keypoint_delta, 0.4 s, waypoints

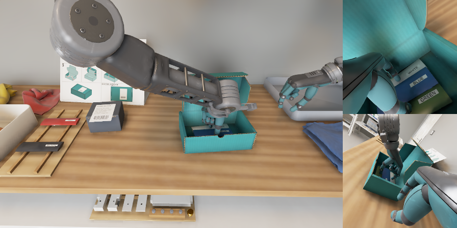R 384 345 555, -25 97 4, -95 -26 18, 14, tips 15 27 124, 15 67 125, 7 43 74, -10 40 66. L 145 444 555, 0 100 0, 8 0 -100, 33, tips 15 -14 125, 15 -81 125, 6 -44 67, -10 -41 59. Base. Camera 471, -1 55 83, 100 1 0

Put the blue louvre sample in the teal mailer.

R495496506500501494493498501t500500501i500500500m500500500r500500500 L501484496500500495499500504t500501500i500499500m500500500r500500500 B500500500
